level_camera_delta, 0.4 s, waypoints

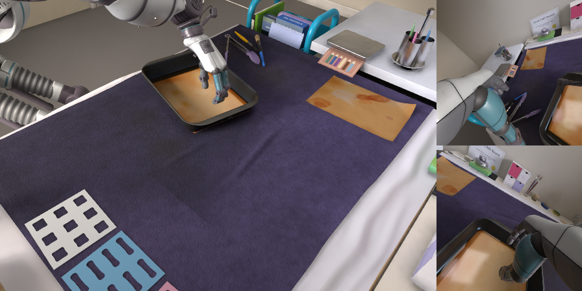R -2 618 866, 1 100 0, 55 0 -83, 60, tips 21 18 153, 30 98 155, 6 99 154. L -15 397 1161, 0 100 0, -100 0 -3, 119, tips 22 14 152, 30 -130 154, 6 -130 154. Camera 1438, 2 70 71, 100 -3 0

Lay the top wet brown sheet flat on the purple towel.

R496552499500500500501t500500500i500500500m500500500 L500500500
